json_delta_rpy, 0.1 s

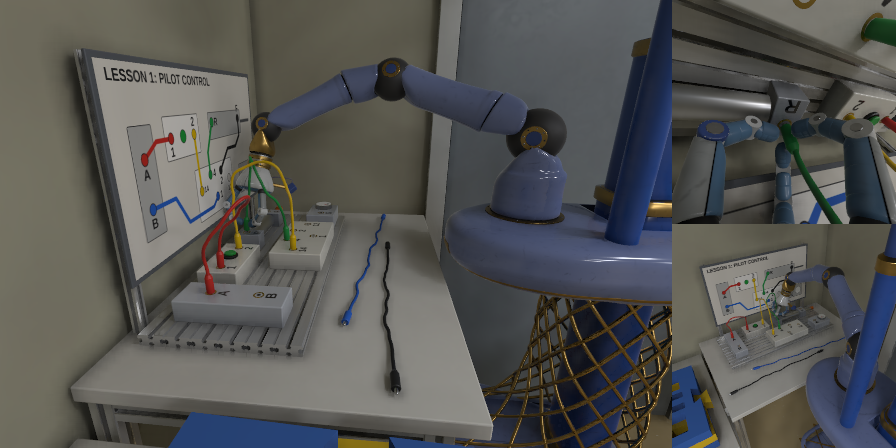R 706 0 74, 16 34 -93, 20 91 37, 17, tips 0 -14 130, 17 8 132, -16 8 132. Base. Camera 375 848 378, 12 -94 -32, -99 -12 -1

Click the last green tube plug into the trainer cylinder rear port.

{"arm": {"position": {"x": 0.3, "y": 3.1, "z": 1.6}, "rotation": {"roll": -0.6, "pitch": -1.2, "yaw": 0.0}, "grip": 0.13}}
